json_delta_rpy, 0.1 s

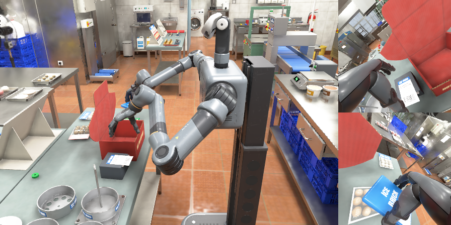R 528 -451 156, -1 2 -100, 75 -66 -2, 85, tips 17 -5 124, 28 97 125, 6 97 125, -17 97 121. L 492 47 226, 0 0 -100, -100 0 0, 96, tips 17 13 122, 29 -106 123, 6 -107 125, -18 -107 121. Base. Camera 252 1158 852, 2 -90 -43, -100 -2 -2

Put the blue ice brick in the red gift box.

{"right": {"position": {"x": -0.8, "y": 25.0, "z": 4.6}, "rotation": {"roll": 0.2, "pitch": 0.0, "yaw": 4.2}, "grip": 0.74}}
